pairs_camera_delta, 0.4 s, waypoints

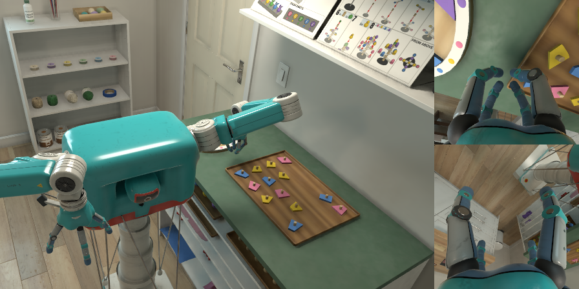R -345 240 958, -9 82 57, 87 -22 44, 126, tips 0 -73 123, 72 0 123, 0 72 123, -72 0 123. L 84 23 1764, -10 81 58, 97 -4 22, 21, tips 0 17 123, 17 0 123, 0 -17 123, -17 0 123. Base. Camera 1094, 9 -82 -57

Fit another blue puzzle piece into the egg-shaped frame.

R: position x=+0 y=+0 z=+0 rotation rx=+0.1 ry=+0.0 rz=+0.0 index index_x=+0 index_y=+0 index_z=+0 middle middle_x=+0 middle_y=+0 middle_z=+0 ring ring_x=+0 ring_y=+0 ring_z=+0 | L: position x=+31 y=+60 z=-54 rotation rx=-1.7 ry=+13.6 rz=+9.7 grip=+1 thumb thumb_x=+0 thumb_y=+0 thumb_z=+0 index index_x=+0 index_y=+0 index_z=+0 middle middle_x=+0 middle_y=+0 middle_z=+0 ring ring_x=+1 ring_y=+0 ring_z=+0 | base forward=+0 left=+0 turn_left=+0.0
